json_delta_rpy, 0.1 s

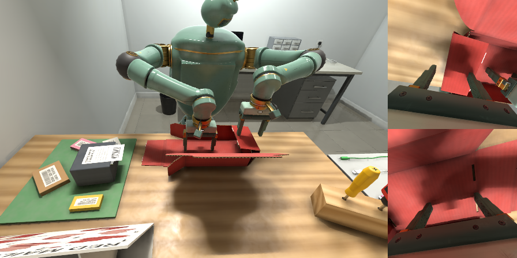R 537 -74 15, 0 0 -100, -3 -100 0, 100. L 548 118 97, 0 -2 -100, -4 -100 2, 75. Base. Camera 1064 -170 498, -80 11 -59, 9 99 5

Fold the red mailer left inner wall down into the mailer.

{"left": {"position": {"x": 0.0, "y": 3.3, "z": -1.7}, "rotation": {"roll": -3.0, "pitch": 0.1, "yaw": 0.0}, "grip": 0.74}}
